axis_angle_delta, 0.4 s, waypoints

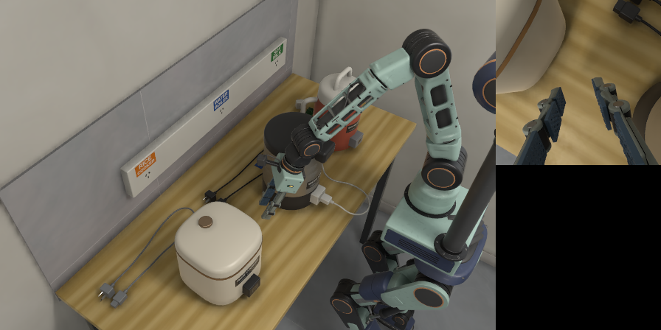R 415 300 134, 26 22 -94, 67 -74 1, 40. Base. Camera -53 1076 1273, 39 -56 -73, -82 -57 1

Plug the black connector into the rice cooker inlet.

position: 14.2 2.2 -3.1; rotation: -0.30 0.23 0.93 28.0
base: 0.0 0.0 0.0
